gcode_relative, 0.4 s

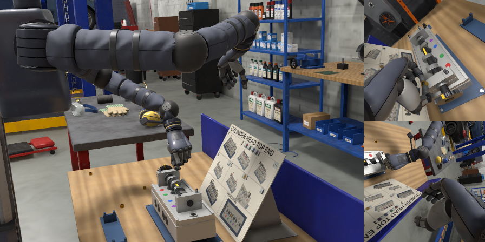R 640 -51 1234, 37 12 -92, -38 92 -4, 44, tips 15 17 124, 21 76 126, 4 76 125, -12 77 122, -27 78 110. L 476 112 927, 0 0 -100, 2 100 0, 2, tips 18 -34 106, 18 -58 108, 7 -44 64, -10 -41 57, -22 -41 52. Base. Camera 54 -1274 1452, 30 92 -23, 95 -32 -5

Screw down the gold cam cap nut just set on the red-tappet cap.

T1 G91 G1 X0.0 Y0.0 Z0.0 A0.0 B0.0 C0.0 S44.2
T2 G91 G1 X-1.6 Y-1.6 Z-0.1 A0.0 B-0.3 C-41.7 S0.0
T2 M100 (thumb) 0.2 1.8 0.5
T2 M100 (index) -0.7 -1.0 0.6
T2 M100 (ring) -0.4 -1.2 -0.9
